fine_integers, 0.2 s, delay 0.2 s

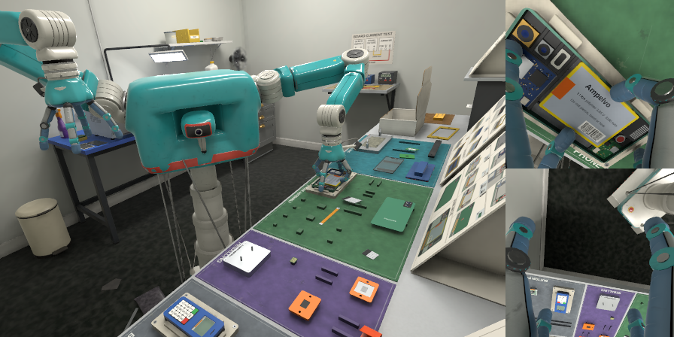R 370 -297 289, 1 0 -100, 0 100 0, 126, tips 0 -73 123, 72 0 123, 0 72 123, -72 0 123. L 323 371 20, 4 3 -100, 84 54 5, 50, tips 0 34 114, 82 0 118, 0 -30 111, -83 0 118. Base. Camera 1071 -145 447, -88 29 -39, 34 94 -7
36994,-29658,28851,1,31311,48,12610,0,-7257,12321,7238,0,12328,0,7240,12327,-7237,0,12328,32298,37076,1955,14892,27401,636,4991,0,3374,11375,8228,0,11842,0,-2958,11099,-8259,0,11811,0,0,0

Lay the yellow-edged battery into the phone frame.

37001,-29626,28867,1,31310,43,12610,0,-7253,12323,7235,0,12329,0,7235,12329,-7235,0,12329,32077,37248,1700,14868,27363,569,3449,0,3056,11229,8448,0,11698,0,-2559,10952,-8592,0,11648,-13,3,0
